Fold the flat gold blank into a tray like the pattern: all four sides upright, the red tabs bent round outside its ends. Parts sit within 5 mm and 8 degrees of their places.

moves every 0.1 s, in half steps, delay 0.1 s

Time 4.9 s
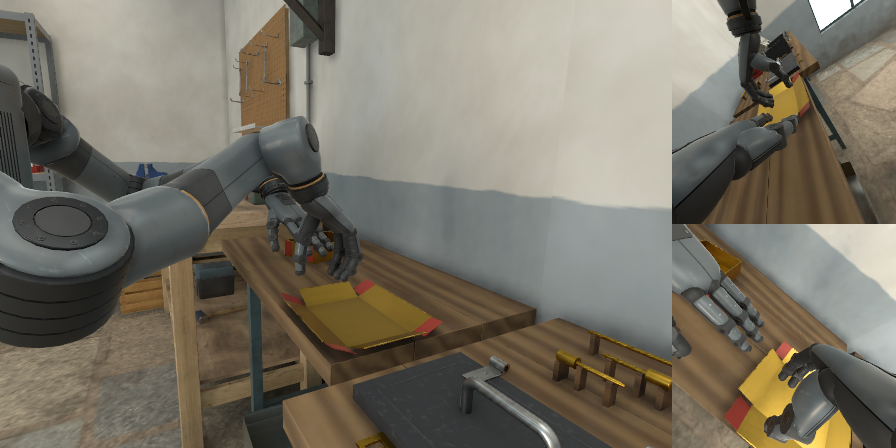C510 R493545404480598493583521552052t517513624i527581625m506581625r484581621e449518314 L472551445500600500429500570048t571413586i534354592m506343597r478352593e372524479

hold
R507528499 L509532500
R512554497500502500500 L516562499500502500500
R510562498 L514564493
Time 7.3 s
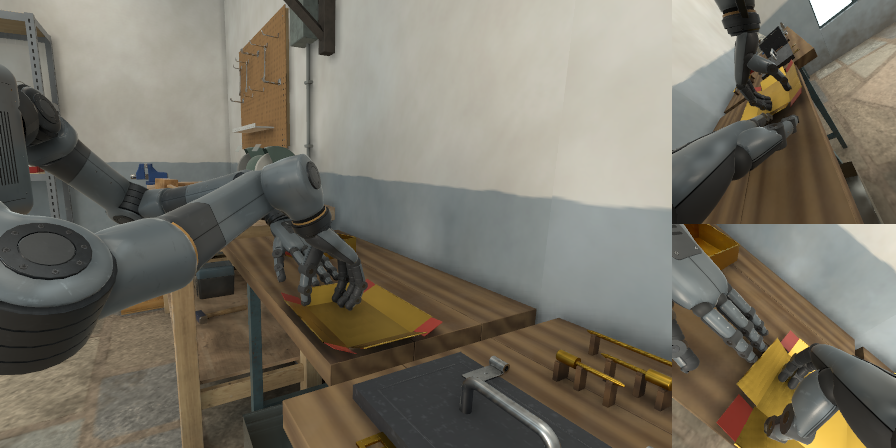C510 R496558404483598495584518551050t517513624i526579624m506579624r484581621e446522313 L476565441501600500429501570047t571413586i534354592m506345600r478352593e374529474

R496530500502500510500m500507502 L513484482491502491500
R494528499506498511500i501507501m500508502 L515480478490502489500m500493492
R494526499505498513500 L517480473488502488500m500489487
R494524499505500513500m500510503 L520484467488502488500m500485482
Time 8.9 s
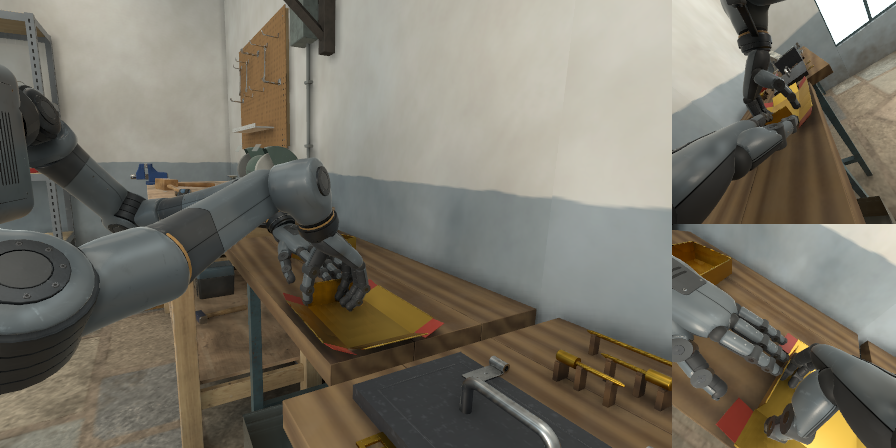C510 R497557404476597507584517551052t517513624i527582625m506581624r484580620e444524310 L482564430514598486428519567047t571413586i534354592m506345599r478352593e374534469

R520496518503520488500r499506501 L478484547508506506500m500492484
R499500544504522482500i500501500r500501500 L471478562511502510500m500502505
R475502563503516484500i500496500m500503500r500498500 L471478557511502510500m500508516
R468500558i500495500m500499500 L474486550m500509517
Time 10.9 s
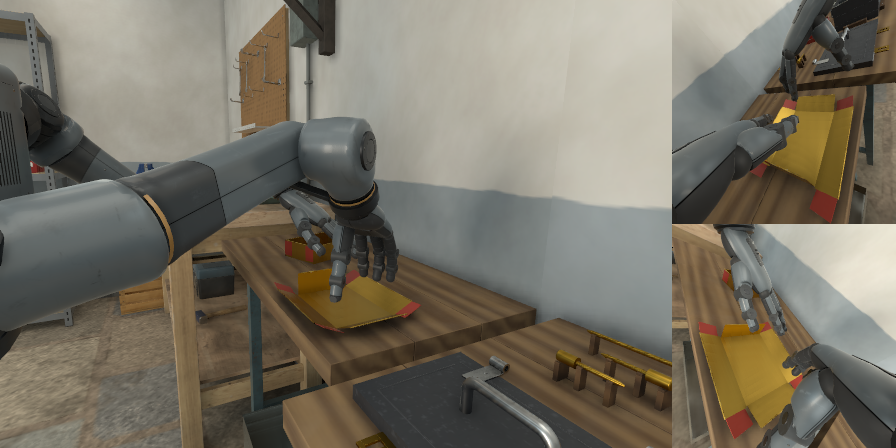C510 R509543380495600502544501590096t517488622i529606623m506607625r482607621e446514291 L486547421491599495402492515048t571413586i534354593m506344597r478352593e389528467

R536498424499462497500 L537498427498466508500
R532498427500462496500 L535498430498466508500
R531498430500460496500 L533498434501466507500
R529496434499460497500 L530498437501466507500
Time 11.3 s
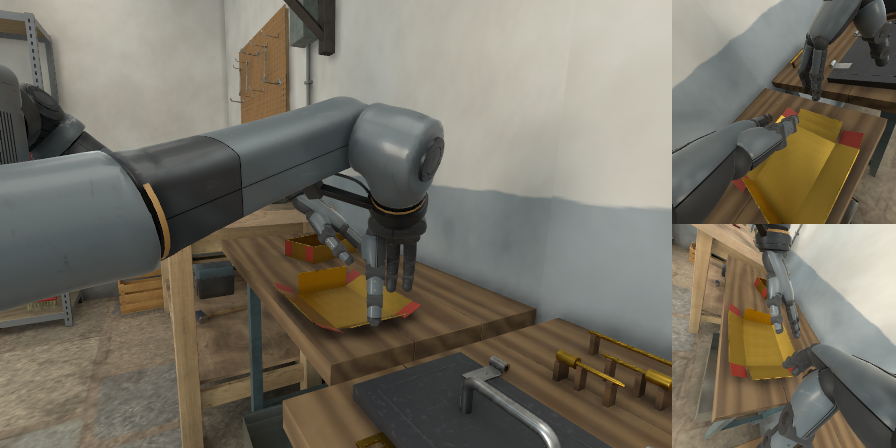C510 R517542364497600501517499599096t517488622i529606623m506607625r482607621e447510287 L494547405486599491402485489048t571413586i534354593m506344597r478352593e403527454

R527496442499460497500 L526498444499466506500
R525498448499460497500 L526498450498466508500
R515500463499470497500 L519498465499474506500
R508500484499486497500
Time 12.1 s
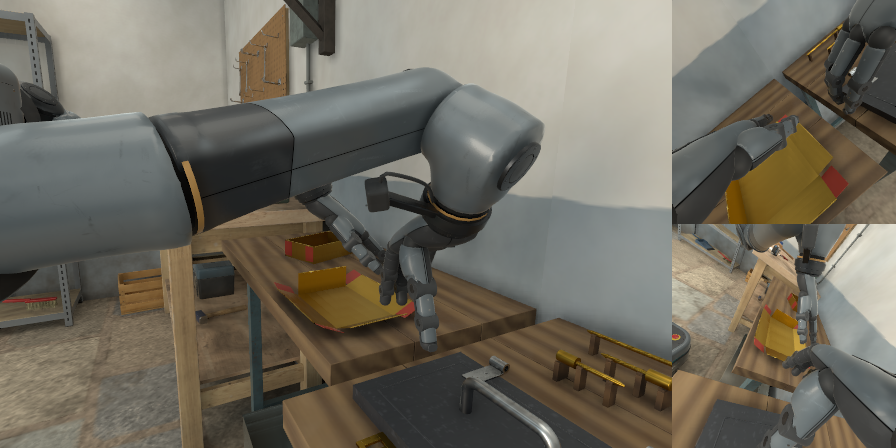C510 R523541351500600500484500599096t517488622i529606623m506607625r482607621e451504291 L500546393483598487410479463048t571413586i534354593m506344597r478352593e415523438

hold
hold
hold
hold
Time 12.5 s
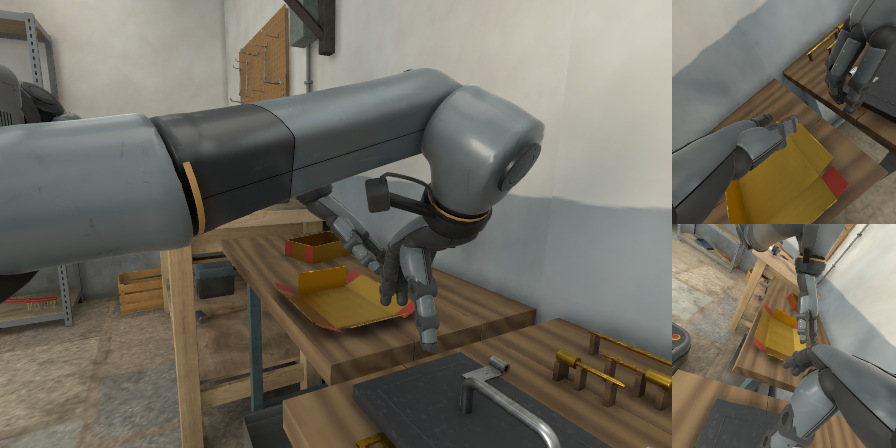C510 R523542351500600500484500599096t517488622i529606623m506607625r482607621e451504291 L501546393483598487410479463048t571413586i534354593m506344597r478352593e415523438

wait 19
Lt503508506i499504505m500502502r500500501
Lt504535523i498515516m500511512r501505506
Lt484567537i497524523m500525521r501510512
Lt454584532i496533524m500536523r503525521
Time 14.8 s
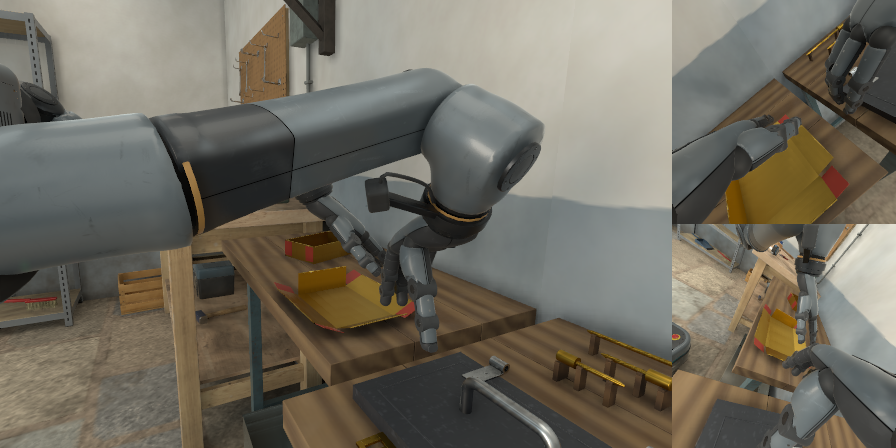C510 R523542351500600500484500599096t517488622i529606623m506607625r482607621e451504291 L501546393483598487410479463058t576430598i533362603m506349604r478355597e415523438

Lt444570516i497524515m500537516r503527518
Lt462538503m500525508r503524514
Lt484519496i499507503m500513502r501514507
Lt492507498m500505501r501510504
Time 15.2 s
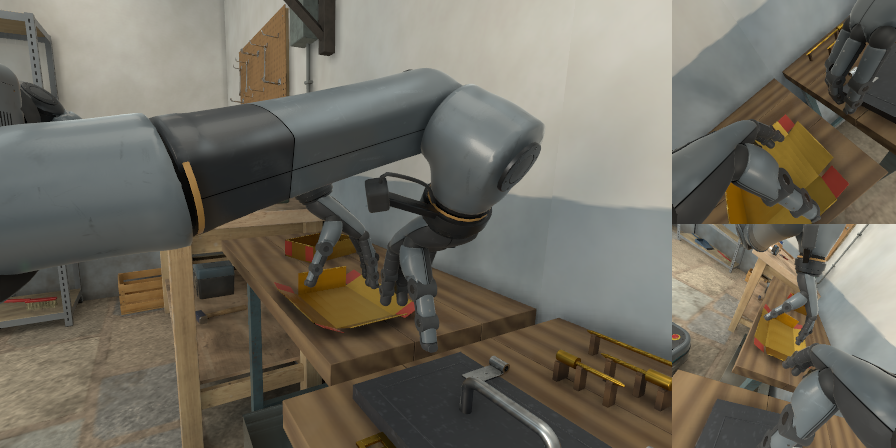C510 R523542351500600500484500599096t517488622i529606623m506607625r482607621e451504291 L501546393483598487410479463096t524507624i529390622m506390624r481385618e415523438

hold
Lt495502499
hold
Rt502501500i500501500 Lr500501500
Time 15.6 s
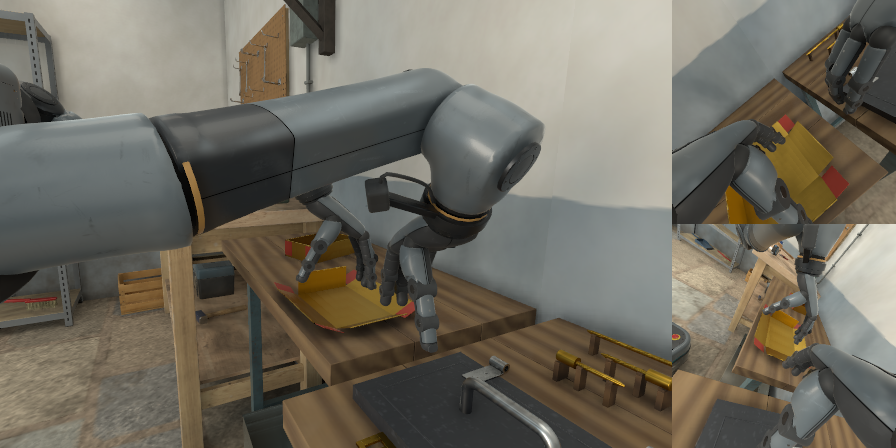C510 R523542351500600500484500599096t517488622i529606623m506607625r482607621e451504291 L501546393483598487410479463096t517512622i529393623m506393625r482392621e415523438

Rt520513503i501511495m500506499r500502499
Rt549545496i503523487m500520494r499512495
Rt555576477i503530479m500539482r497527486
Rt535584464i503528477m500538479r497530482
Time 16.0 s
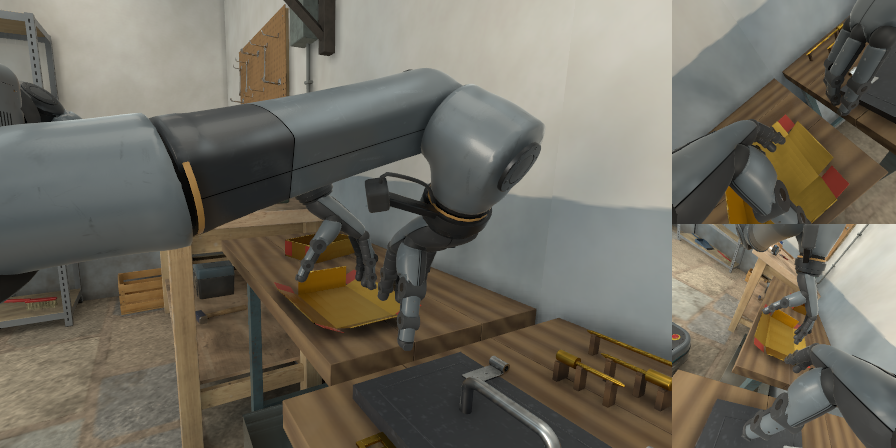C510 R523542351500600500484500599094t550510624i531620616m506620622r481614619e451504291 L501546393483598487410479463096t517513622i529393623m506393625r482393621e415523438

Rm500527481r497527478
Rt496530483i501510488m500513487r498517483
Rt497510494i501506492m500506493
Rt497506496m500503496
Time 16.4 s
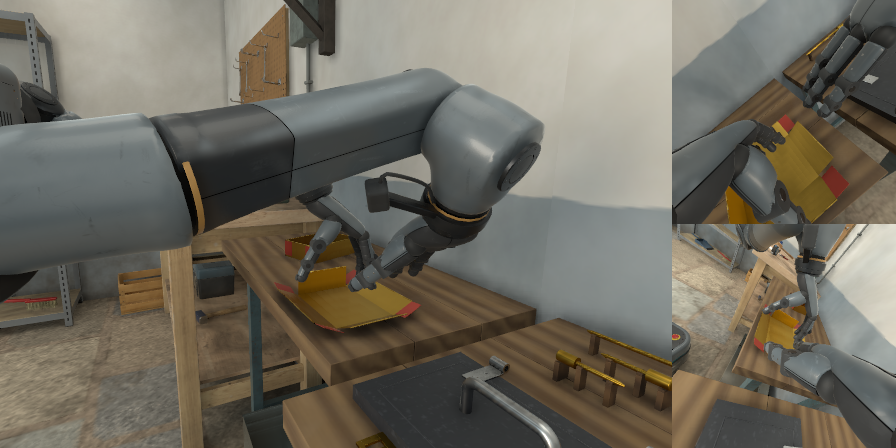C510 R523542351500600500484500599050t574582589i533642598m506654600r478646595e451504291 L501546393483598487410479463096t517513622i529393623m506393625r482393621e415523438

hold
hold
R500506500 L500502500t500497501i500502501m500501500
R507538503500498500500 L505512503500498500500t500487502i499511502m500506500r501506500
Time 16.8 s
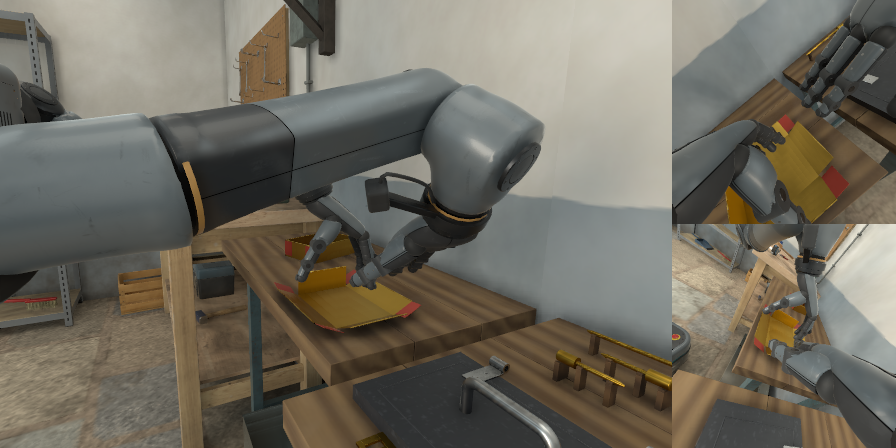C510 R523542351500600500484500599046t572587586i533643596m506655599r478648593e451504291 L501546393483598487410479463096t517513622i529393623m506393625r482393621e415523438

R514576507500496500500 L514524504500496500500t500482502i498517502m500512500r501511500
R517594510500496500500 L517530506500496500500t500484501m500511500r501511500e504494506
R517592510498496499500 L515532505500496500500t500488500i499510500m500511500r501511500e503492508
R507572508 L508536506t500495500i499509500m500512500r501511500
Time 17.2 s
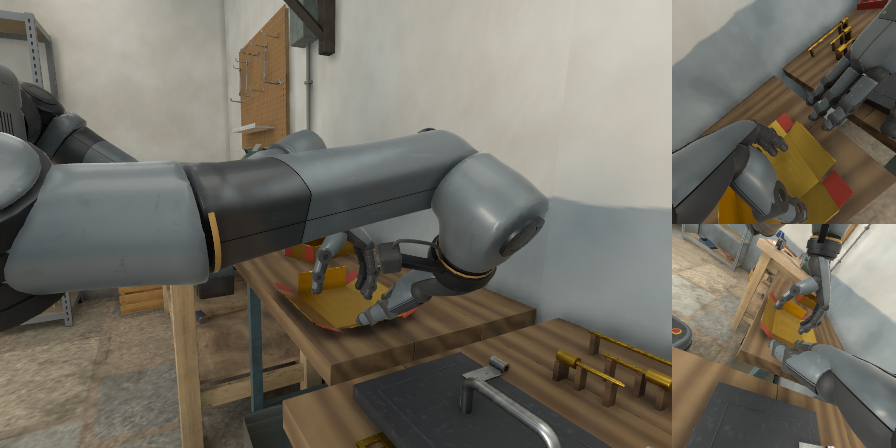C510 R526558353499600500482499598046t572587586i533643596m506655599r478648593e452507297 L503551394483598487411479460072t517495624i528410625m506404625r483404621e415523438

R498548510 L502540501t500494500i499508500m500512500r501511500
R491528515 L498536499t500495500i500502500m500510500r501510500
R488510521 L498526499i500503500m500505500r500504500
R487502523504500502500m500501498 L500514500t500497500m500500499r500503500
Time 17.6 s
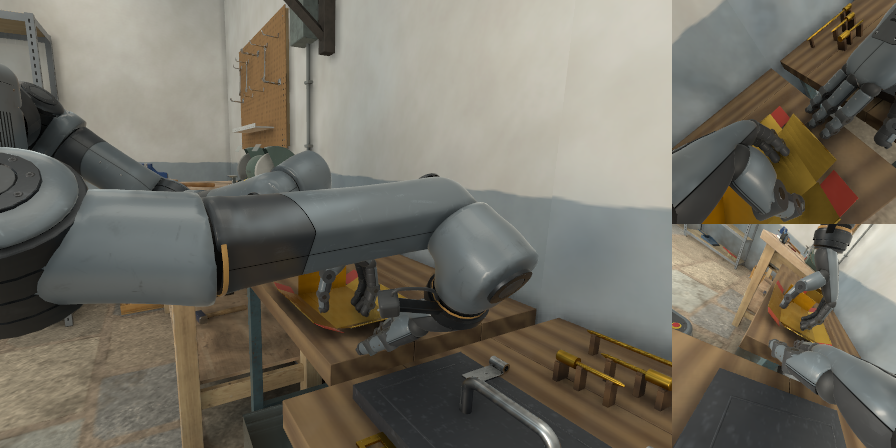C510 R526567356500600500481500598046t572587586i533643596m506656598r478648593e452510302 L504559394483598487411479460055t517489624i527417625m506417624r484417621e414524438

R488500521508498502500 Lt500488499i499508499m500502500
R491492518510500502500 L498512499496500500500t501479497i499513498m500505499
R494482517513500501500i501504495 L498510499492500498500m500506500
R492476523514500502500i501506492m500504495 L496508498489500499500t499509500i500495500m500499501
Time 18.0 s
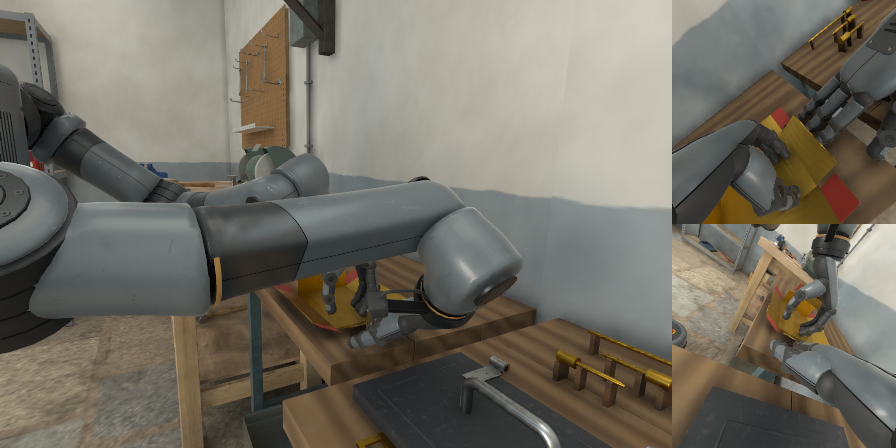C510 R523567359499600505481495598044t572587586i533641599m506653602r478648593e451512301 L505559394485598486410481460034t518474622i526427624m506421623r484419621e413524438

R489478528516500503500i501507490m500505492 L497508496489500499500m500495502r500499500
R488484534516500503500i501509488m500506491 L498510495489500499500t499517502m500493502
R487490536514500502500i501509487m500507489 L500512496487500499500i501493501m500493503r500497501
R485494537513498501500i501510485m500508488 L499510493487502499500i501494501m500493503
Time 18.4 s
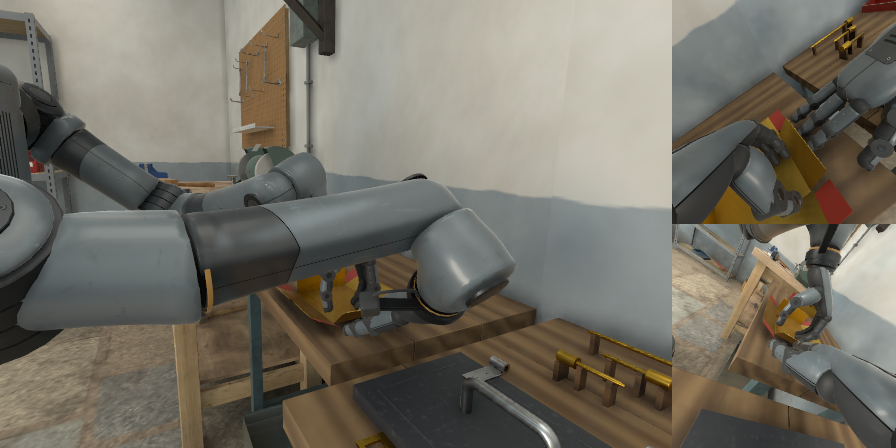C510 R521565363497599513482486597043t572587586i533641599m506652604r478648593e449514300 L505558394488597481410481460047t517486623i526423624m506422623r484420620e412526439

R484496539511498501500i501510484m500509485 L498506490487504499500i501493501m500493502
R485494537i502511482m500510483 L500506487489504499500i501491501m500494501r500499500
R488490534508496502500i502512480m500512481 L501508485491504500500i501490501r500501500
R491488529i502512479m500513479 L500510482i501489501m500501499
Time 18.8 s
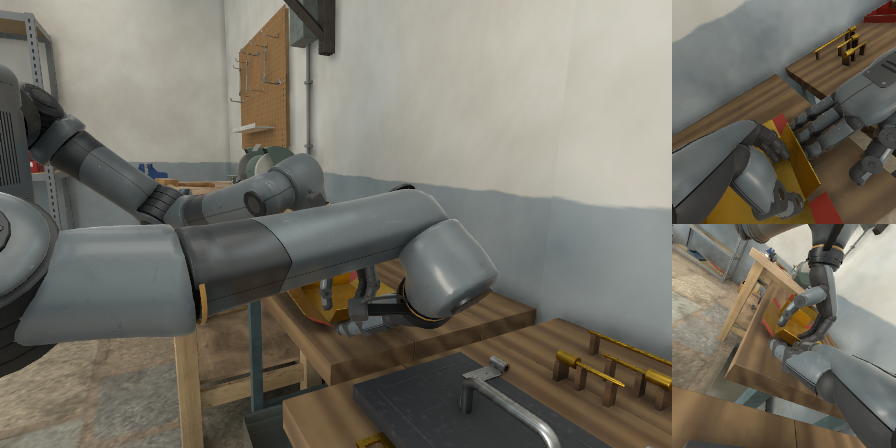C510 R519567367497599515483484597042t572587586i533641599m506649605r478647594e448516300 L505557395491596475410481460052t517488624i526424624m506415626r484418621e410527441

Ri502512478m500515478 Li501488501m500504499
Ri502511480m500515478 Li501487501
Ri502510481m500515478 Li501486501
Ri501509482 Li501485501
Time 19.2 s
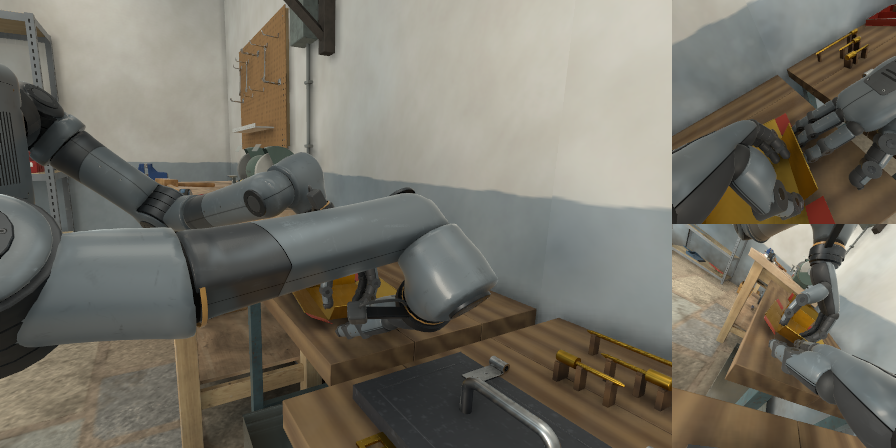C510 R519568367496599516484484597044t572587586i533644596m506651601r478648593e448516301 L505557395492596475410482460050t517488624i526424624m506418625r484419621e410528441

Rm500515478 Li501484501
Li502484501
R498474519i501508486m500516477 Li502483501
R504466506i501508488
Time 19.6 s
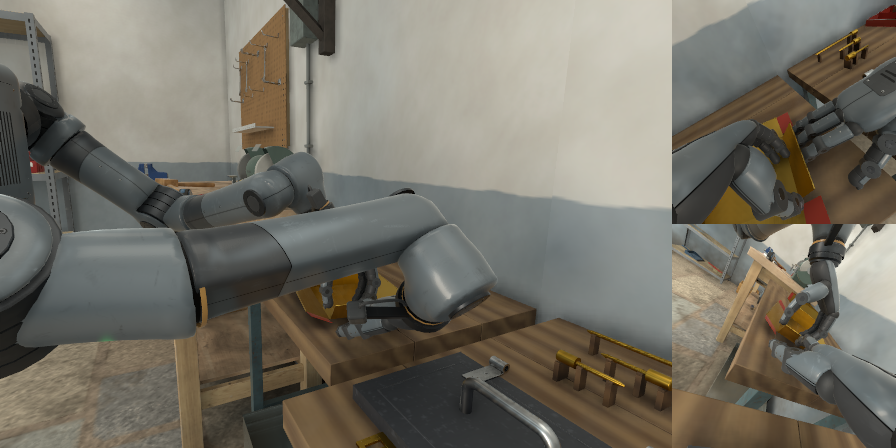C510 R519568367496599515485484598045t572587586i534644592m506652601r478648593e448516301 L505557395492596475410482460051t517488624i526422625m506418625r484419621e410528441

R505460503i501509488m500515476 Li502484500
R502462510i501509489m500515475e507486494 Li501487499
R497468521
R494478528i501504495m500515477 Li500500499
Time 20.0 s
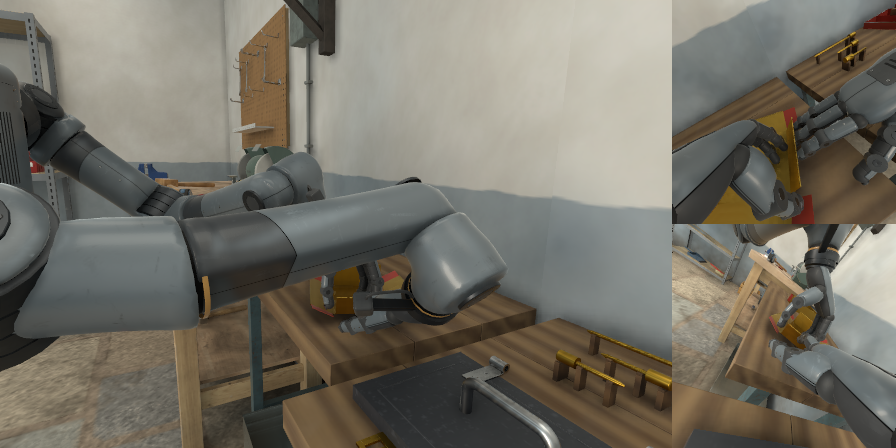C510 R520565365496599515483485597047t572587586i534648587m506652600r478647594e449515300 L506557394493596474410483460058t517488624i528407625m506419624r484419621e410528441

R493486530i500503497m500515476 L495518487495506506500i500504501
R493492530i500502498m500515477 Li499507501
R494494528i500501499m500516473 L495514482i499509501r500499500
Ri500501500r500501498 Li499511501
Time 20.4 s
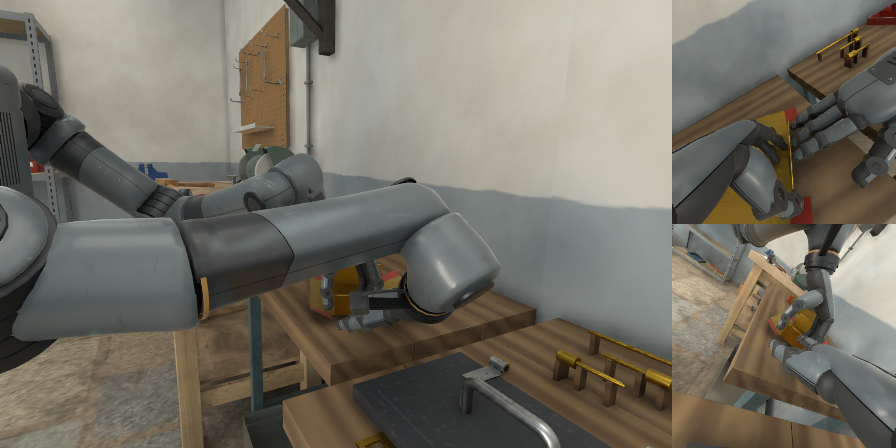C510 R519565367496599516483483597048t572587586i534650586m506652603r478647593e448515299 L505558395492597475411482459058t517488624i528407624m506419625r484419621e410528441

Ri500499501m500517470 Li499513501
R496488522i500498503m500517469 Li499515500
Ri500498504m500518467 Li498517500
R496486522i500499502m500518466 Li498519500
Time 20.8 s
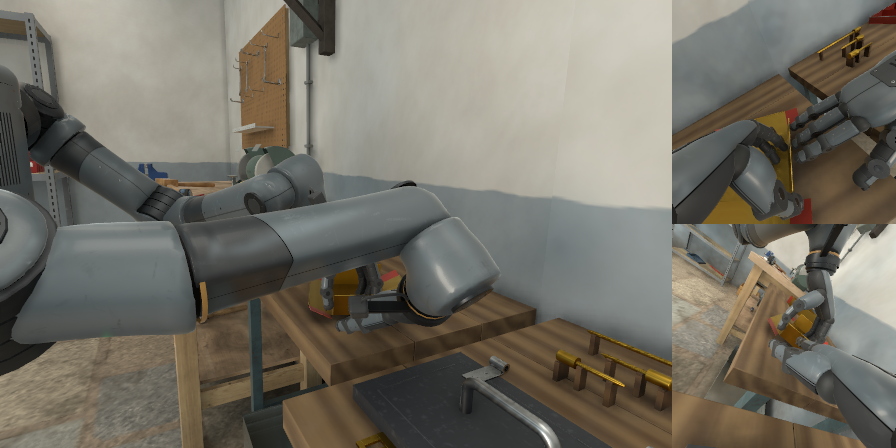C510 R519566367496599517483483597046t572587586i534647591m506652603r478647593e448515299 L505558395492596475411482458057t517488624i528409625m506420624r484419621e410528441

R502486514i500499501m500519464 L492504479496510505500t500502500i498517500m500496500r500495500
R514488493501498498500m500519463 L485490484501510507500t500502500i498518499m500495500
R523480475497498496500m500518464 L480474491507510508500t500505500i498516500m500492500r499494500
R527464466491500496500m500513471r500500501 L478458496515508505500t500504500m500493500r500497500
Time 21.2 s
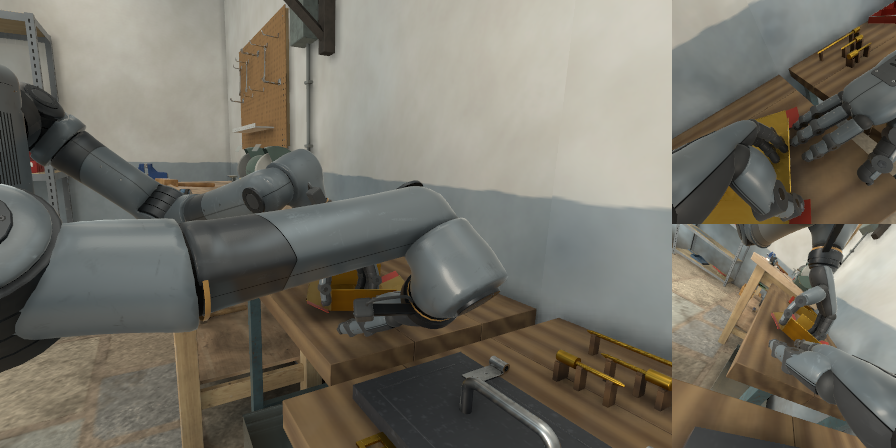C510 R521565364497599515481484597051t572587586i533644595m506665584r478649591e449514300 L504554396490597479411482459058t517490624i527416625m506416624r484415621e411527441

R513446468487508499500m500506483 L480446504516506499500t500506500i499507500m500491500r500496500
R480430477491520500500m500501497 L487440518510508493500t500510500i501493501m500491500r499492500e504482524
R447430491496528500500m500492520 L492448527505512494500t500512500i502481501m500491500r499489500
R422460505496532500500m500490523 L499468526504512491500i502480500
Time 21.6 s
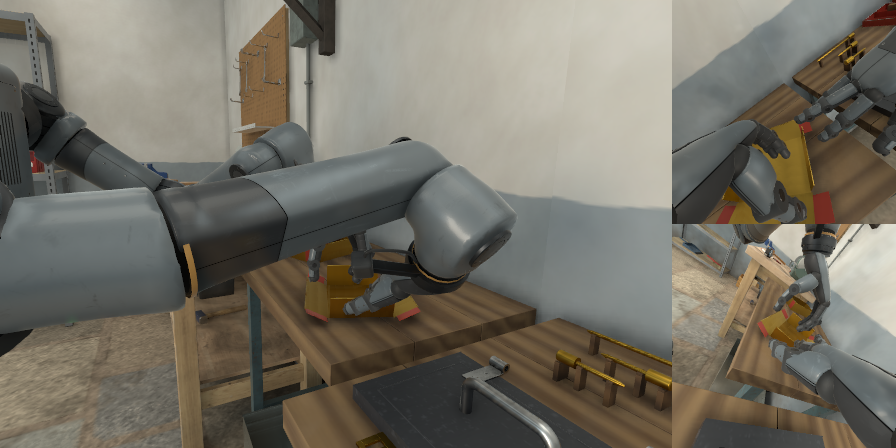C510 R519553359499600510490490599054t572587586i533644596m506670570r478648592e448512293 L501544398492599487409488461069t517498624i527420625m506406625r483409621e412524444

R408490517495534502500m500490520 L507490523502512490500
R401506527496534503500m500492514 L512502521502512490500
R396506533497534501500 L513502519503510488500
R391508535497534501500 L509504518505510489500i500499500
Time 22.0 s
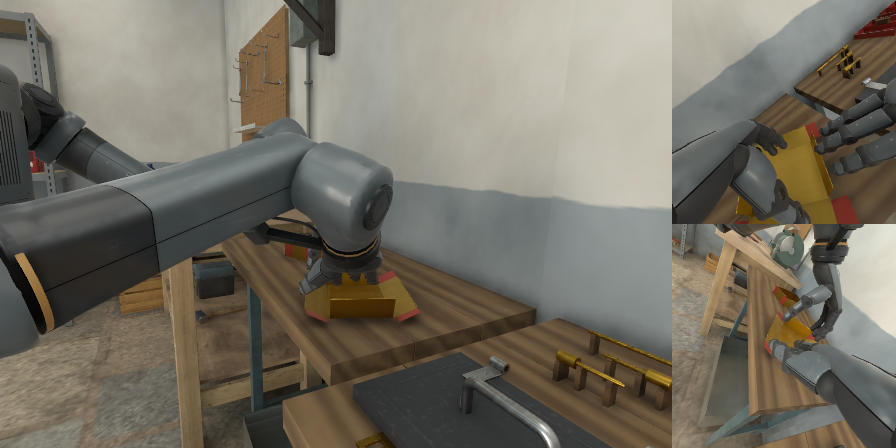C510 R500551362500600506515494599048t572587586i533644596m506659594r478648593e436516276 L503542403498599490405495470086t516505624i528403625m506402624r483402621e410524449

R389508539496534503500 L507506514505512489500
R392510542498534504500 L507506510503512488500
R398512543497534501500 L507508508502510490500
R405514542497534501500 L507510503502510490500
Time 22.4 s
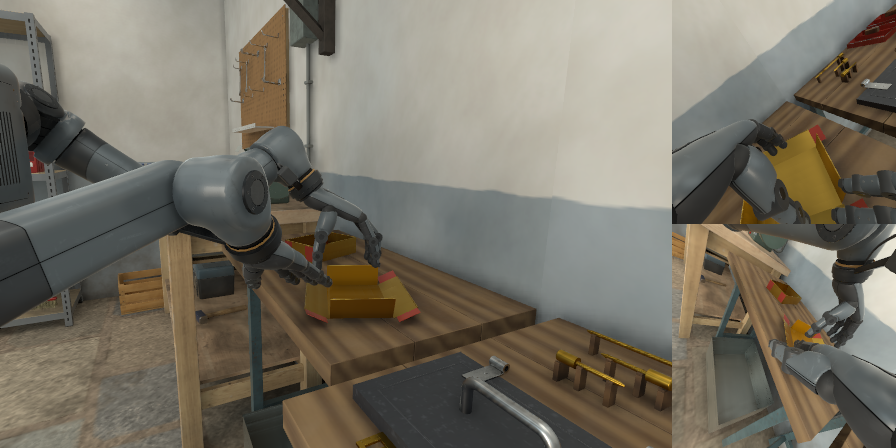C510 R477553370500600503540497592047t572587586i533644596m506657597r478648593e426521269 L505543406506600493403504478087t516505624i528402625m506402624r483402621e407524453

R414512541497534501500 L504510500503512488500
R425512538496534503500 L503510499503512488500
R441508532497530501500 L501508498502510490500
R469504519498518499500
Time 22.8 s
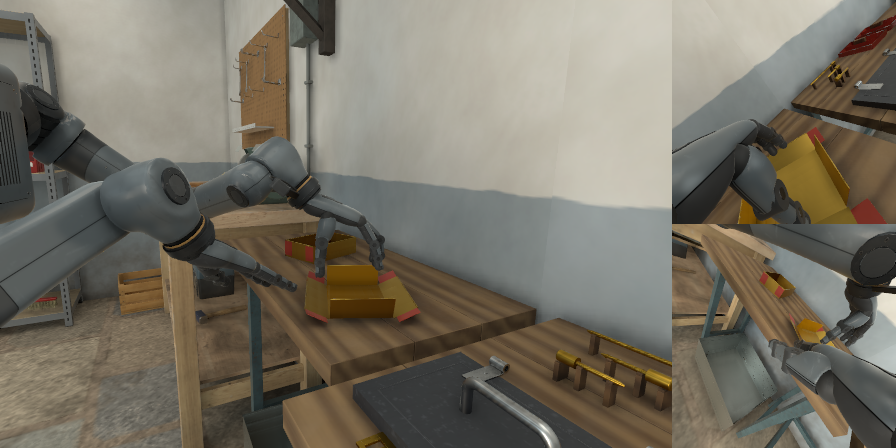C510 R459556378500600501562499578047t572587586i533644596m506657597r478648593e420531274 L506545406513599494402512486087t516505624i528402625m506402624r483402621e404526455

hold
hold
hold
R500500500 L500500500
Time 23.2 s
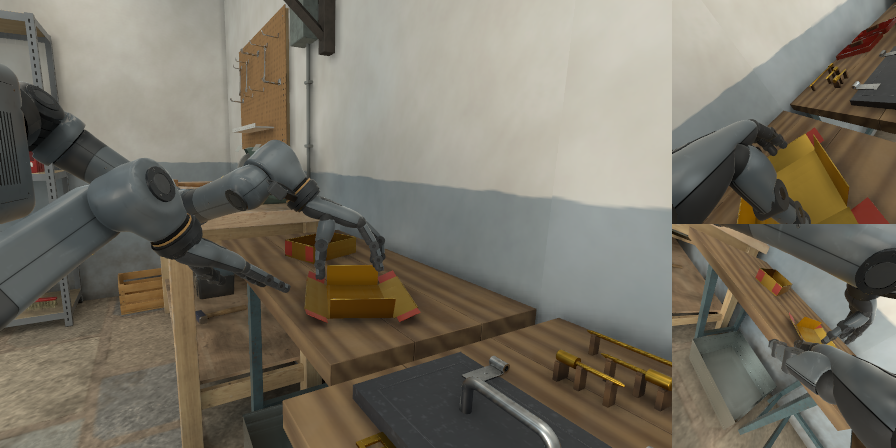C510 R457557380500600500566500575047t572587586i533644596m506657597r478648593e419534277 L506546406515599495402514487087t516505624i528402625m506402624r483402621e403526456

hold
R500490500
R501478498 L502498501t500499500m500501500r500501500
R518476491500494500500 L501498498500502504500t500494500i499506500m500507500r501507500
